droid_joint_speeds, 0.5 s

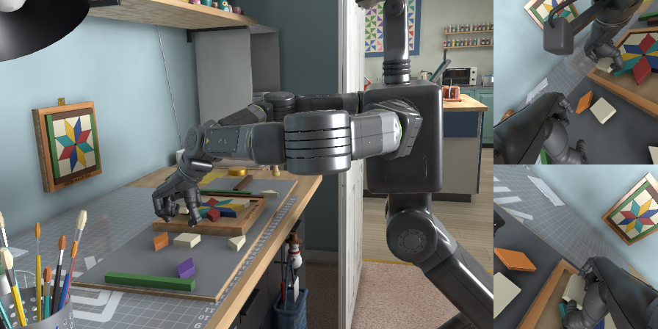R joints 95 -10 -100 63 59 -75 80, 558 145 929, 0 -4 -100, 100 0 0, 28, tips 16 18 107, 16 76 108, 6 45 63, -10 42 56, -22 42 51. L joints 110 72 -112 112 75 -50 31, 484 315 955, 0 -1 -100, -96 27 0, 36, tips 15 -12 111, 15 -82 113, 6 -44 74, -10 -40 66, -22 -39 59. Torso joints 280. Base. Camera 56 1191 1302, 28 -93 -22, -96 -28 -4

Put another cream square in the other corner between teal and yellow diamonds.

[-0.02, 0.03, 0.00, 0.04, -0.03, 0.04, -0.05, 0.87, 0.000, 0.000, 0.000, 0.000, 0.000, 0.000, 0.000, 0.000, 0.000, 0.000, 0.000, 0.000, 0.000, 0.000, 0.000, -0.01, -0.01, 0.00, 0.01, -0.01, 0.00, 0.02, 0.62, 0.000, 0.000, 0.000, 0.000, 0.000, 0.000, 0.000, 0.000, 0.000, 0.000, 0.000, 0.000, 0.000, 0.000, 0.000, 0.001, 0.000, 0.000, 0.000]
